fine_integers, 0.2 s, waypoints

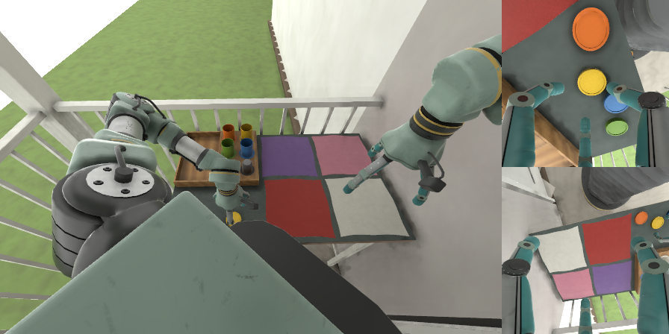R 452 -13 341, 0 0 -100, 0 100 0, 142, tips 0 -82 147, 71 41 147, -71 41 147. L 253 294 60, 0 0 -100, -74 -68 0, 73, tips 0 45 146, 38 -22 146, -39 -22 147. Base. Head 41 53. Camera 79 50 703, 45 40 -80, 66 -75 0
45244,-1258,34121,-47,-31384,4,14210,0,-8181,14668,7069,4080,14674,-7069,4080,14674,25348,29430,6044,-28737,12635,3,7308,0,4459,14646,3846,-2209,14613,-3865,-2241,14662,0,0,0,7192,9214

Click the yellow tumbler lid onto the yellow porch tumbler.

45250,-1263,34121,-51,-31394,-9,14210,0,-8180,14669,7068,4079,14675,-7068,4079,14675,24289,28152,4011,-28753,12647,-19,7368,0,4483,14650,3876,-2228,14617,-3898,-2260,14666,3,-3,-3,7172,9200
